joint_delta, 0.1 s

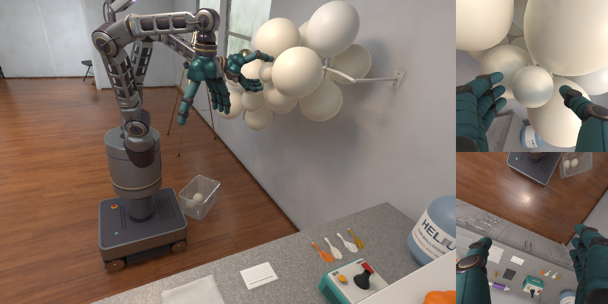R joints 19 -16 -15 84 -21 99 -65, 264 -632 1381, -1 0 -100, 90 43 -1, 202, tips 0 -119 232, 37 116 235, 0 116 235, -37 116 235. L joints -66 33 -11 93 79 -51 87, 726 -341 1474, 98 -13 -13, 7 -37 93, 139, tips 0 85 232, 37 -83 235, 0 -82 235, -37 -83 234. Torso joints 29. Camera -78 -1559 1774, 40 77 -51, 91 -41 9

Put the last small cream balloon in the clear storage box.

R500501499499501501500500t500500500i500500500m500500500r500500500 L510507498492489513505487t500490500i500504500m500505500r500506500
